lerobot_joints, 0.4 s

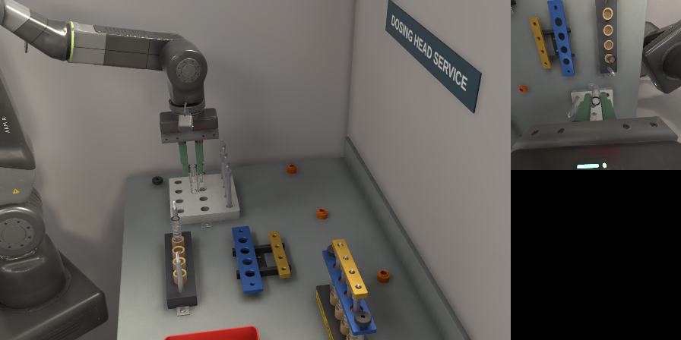R joints 23 10 94 0 76 -78, 371 -199 176, 1 0 -100, -83 56 0, 17. Torso joints 383. Camera -255 -1082 809, 58 64 -51, 73 -68 -2
{"j1.pos": 22.6, "j2.pos": 9.9, "j3.pos": 94.1, "j4.pos": 0.3, "j5.pos": 75.8, "j6.pos": -78.4, "grip.pos": 16, "t1.pos": 382.8}

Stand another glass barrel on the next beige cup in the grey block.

{"j1.pos": 35.5, "j2.pos": 7.3, "j3.pos": 100.2, "j4.pos": -0.1, "j5.pos": 72.6, "j6.pos": -91.2, "grip.pos": 11, "t1.pos": 382.7}
